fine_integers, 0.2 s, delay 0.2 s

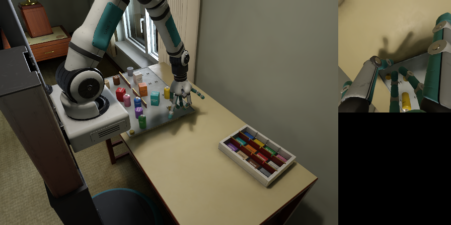R 493 32 107, 2 -12 -99, -15 98 -12, 20, tips 0 -18 146, 112 -37 130, 11 14 146, -11 15 147, -112 -36 129. Base. Camera -44 -661 799, 43 64 -64, 83 -55 0
49336,3190,10707,-2416,31191,-1871,2008,0,-1772,14623,11237,-3682,12955,1071,1443,14645,-1088,1486,14669,-11214,-3625,12927,0,0,0

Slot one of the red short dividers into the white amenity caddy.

45357,15346,11120,-12906,27915,-2078,1995,0,-1781,14624,11295,-3684,12925,1068,1423,14642,-1087,1472,14671,-11243,-3631,12901,0,5,1
